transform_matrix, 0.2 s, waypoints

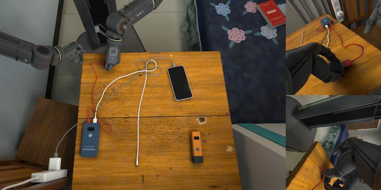R 280 -171 716, 29 51 -81, -87 49 0, 29, tips 13 10 105, 13 68 105, 5 37 62, -8 34 55, -18 33 50. L 336 -82 675, -12 -26 -96, -92 39 1, 30, tips 7 -14 104, 20 -56 105, 7 -56 105, -9 -36 47, -18 -35 43. Base. Camera 826 -118 1551, -31 13 -94, 40 91 0
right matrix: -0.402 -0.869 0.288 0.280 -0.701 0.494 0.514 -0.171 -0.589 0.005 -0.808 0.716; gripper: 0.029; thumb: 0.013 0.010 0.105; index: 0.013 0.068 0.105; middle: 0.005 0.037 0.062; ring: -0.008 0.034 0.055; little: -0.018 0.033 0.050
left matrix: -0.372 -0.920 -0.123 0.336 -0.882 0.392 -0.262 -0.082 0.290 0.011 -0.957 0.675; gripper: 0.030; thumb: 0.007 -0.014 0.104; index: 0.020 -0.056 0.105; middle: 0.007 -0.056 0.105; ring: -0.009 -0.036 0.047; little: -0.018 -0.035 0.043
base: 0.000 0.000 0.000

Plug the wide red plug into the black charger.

right little: -0.018 0.033 0.049
left matrix: -0.372 -0.920 -0.123 0.336 -0.882 0.392 -0.262 -0.082 0.289 0.011 -0.957 0.675; gripper: 0.015; thumb: 0.011 -0.033 0.100; index: 0.019 -0.048 0.103; middle: 0.005 -0.046 0.101; little: -0.017 -0.034 0.043
